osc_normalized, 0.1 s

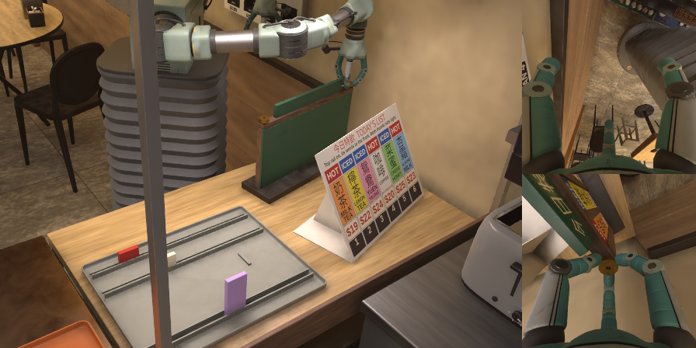R 598 11 253, 0 0 -100, 20 98 0, 23, tips 0 -20 146, 16 9 146, -17 10 146. L 299 263 288, 0 0 -100, 0 -100 0, 142, tips 0 82 147, 71 -41 147, -71 -41 147. Base. Camera 457 -1698 974, -6 84 -54, 99 10 5

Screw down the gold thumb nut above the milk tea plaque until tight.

[0.000, 0.000, 0.000, 0.000, 0.000, 0.000, 0.89, 0.000, 0.014, -0.007, -0.014, -0.003, -0.012, 0.017, -0.014, -0.012, 0.000, 0.000, 0.000, 0.000, 0.000, 0.000, -1.00, 0.000, 0.000, 0.000, 0.000, 0.000, 0.000, 0.000, 0.000, 0.000, 0.000, 0.000, 0.000]
